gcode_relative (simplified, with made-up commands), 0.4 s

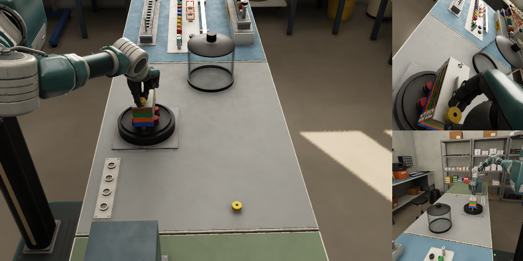R 394 -92 158, 0 0 -100, 16 99 0, 19, tips 16 28 125, 24 61 126, 6 63 126, -10 43 56, -22 42 51. Base. Camera 536 -1034 832, 1 76 -65, 100 -2 0

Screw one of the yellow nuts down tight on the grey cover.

G91 G1 X0.9 Y-1.1 Z9.2 A-0.2 B-0.3 C34.0 S31.7
M100 (thumb) 0.1 -5.7 0.2
M100 (index) 0.4 9.1 0.1
M100 (middle) 0.1 8.0 -0.6
M100 (ring) 0.1 0.3 2.7
M100 (little) -0.6 -1.6 3.4
